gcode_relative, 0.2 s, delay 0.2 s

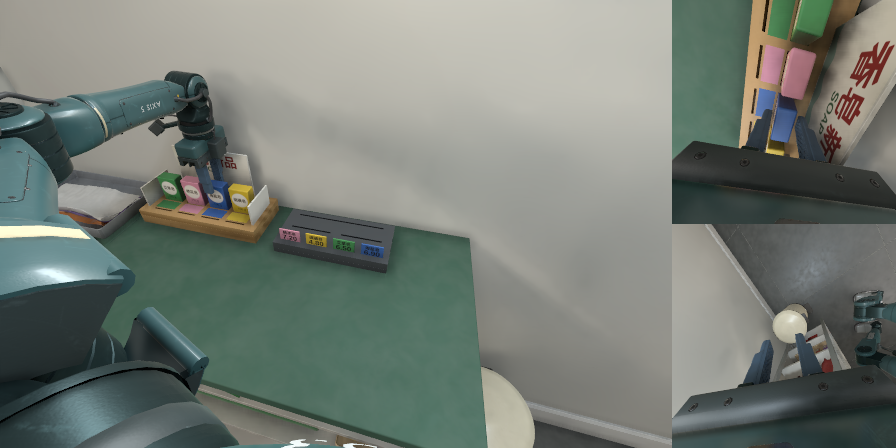R 445 -263 184, 20 -8 -98, -98 3 -20, 32. L 424 637 99, 0 3 -100, 93 36 1, 34. Base. Head 36 40. Camera 98 50 487, 62 45 -64, 59 -81 0

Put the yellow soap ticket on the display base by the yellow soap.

T2 G91 G1 X0.3 Y0.2 Z7.7
